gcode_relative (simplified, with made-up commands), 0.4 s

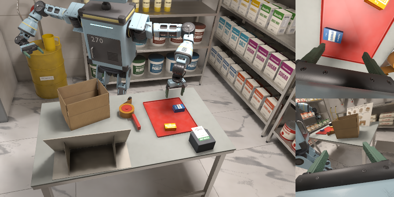R 230 -507 232, 39 91 -17, 92 -39 0, 96. L 228 590 155, 0 0 -100, 57 -82 0, 103. Base. Camera 1545 739 1124, -76 -20 -61, -30 95 6

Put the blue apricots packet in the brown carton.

T2 G91 G1 X-23.2 Y40.7 Z-34.3 A-0.1 B-0.4 C-1.3 S103.2
